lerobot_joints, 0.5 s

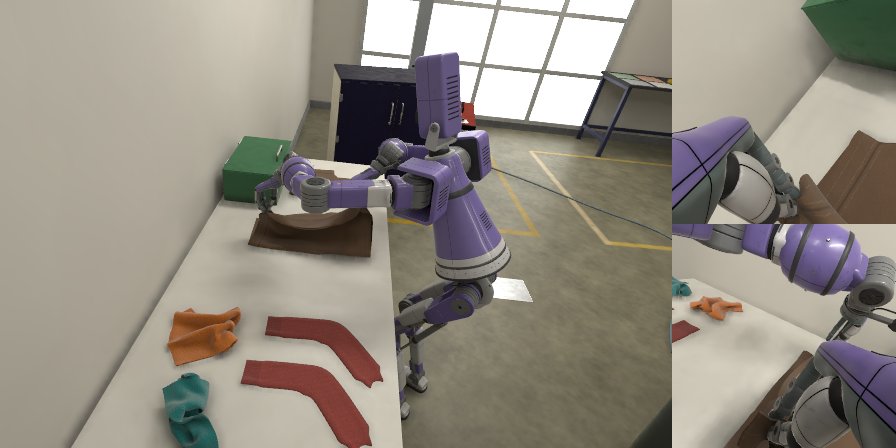R joints 95 19 -72 137 51 -80 71, 303 127 206, -18 28 -94, 71 70 7, 0, tips 15 35 124, 22 49 125, 2 50 125, -12 47 121. L joints 112 49 -91 89 50 -80 66, 610 305 128, -11 18 -98, -92 -40 3, 0, tips 14 -37 125, 21 -49 125, 6 -48 125, -12 -47 122. Torso joints 416. Base. Camera -389 1314 991, 46 -70 -54, -80 -60 9
{"right_j1.pos": 95.4, "right_j2.pos": 19.1, "right_j3.pos": -72.1, "right_j4.pos": 137.1, "right_j5.pos": 51.2, "right_j6.pos": -79.6, "right_j7.pos": 70.9, "right_grip.pos": 0, "right_thumb_x.pos": 14.6, "right_thumb_y.pos": 34.8, "right_thumb_z.pos": 124.4, "right_index_x.pos": 21.6, "right_index_y.pos": 48.9, "right_index_z.pos": 125.2, "right_middle_x.pos": 1.7, "right_middle_y.pos": 49.7, "right_middle_z.pos": 125.0, "right_ring_x.pos": -12.4, "right_ring_y.pos": 46.8, "right_ring_z.pos": 121.1, "left_j1.pos": 111.8, "left_j2.pos": 48.6, "left_j3.pos": -91.4, "left_j4.pos": 89.3, "left_j5.pos": 49.6, "left_j6.pos": -79.9, "left_j7.pos": 65.5, "left_grip.pos": 0, "left_thumb_x.pos": 13.6, "left_thumb_y.pos": -37.5, "left_thumb_z.pos": 124.8, "left_index_x.pos": 21.4, "left_index_y.pos": -48.6, "left_index_z.pos": 125.1, "left_middle_x.pos": 5.5, "left_middle_y.pos": -48.4, "left_middle_z.pos": 124.7, "left_ring_x.pos": -12.4, "left_ring_y.pos": -47.3, "left_ring_z.pos": 121.9, "t1.pos": 415.8, "forward.pos": 0.0, "left.pos": 0.0, "turn_left.pos": 0.0}

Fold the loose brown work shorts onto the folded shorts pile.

{"right_j1.pos": 93.2, "right_j2.pos": 23.3, "right_j3.pos": -71.1, "right_j4.pos": 137.6, "right_j5.pos": 51.8, "right_j6.pos": -76.1, "right_j7.pos": 68.8, "right_grip.pos": 0, "right_thumb_x.pos": 19.4, "right_thumb_y.pos": 72.6, "right_thumb_z.pos": 105.4, "right_index_x.pos": 18.5, "right_index_y.pos": 26.1, "right_index_z.pos": 113.5, "right_middle_x.pos": 4.5, "right_middle_y.pos": 39.8, "right_middle_z.pos": 119.0, "right_ring_x.pos": -12.4, "right_ring_y.pos": 46.8, "right_ring_z.pos": 121.1, "left_j1.pos": 111.7, "left_j2.pos": 46.5, "left_j3.pos": -91.8, "left_j4.pos": 87.4, "left_j5.pos": 49.5, "left_j6.pos": -80.9, "left_j7.pos": 65.0, "left_grip.pos": 0, "left_thumb_x.pos": 20.4, "left_thumb_y.pos": -75.4, "left_thumb_z.pos": 104.5, "left_index_x.pos": 18.4, "left_index_y.pos": -27.2, "left_index_z.pos": 113.9, "left_middle_x.pos": 4.8, "left_middle_y.pos": -38.6, "left_middle_z.pos": 118.9, "left_ring_x.pos": -12.4, "left_ring_y.pos": -47.2, "left_ring_z.pos": 121.9, "t1.pos": 415.9, "forward.pos": 0.0, "left.pos": 0.0, "turn_left.pos": 0.0}
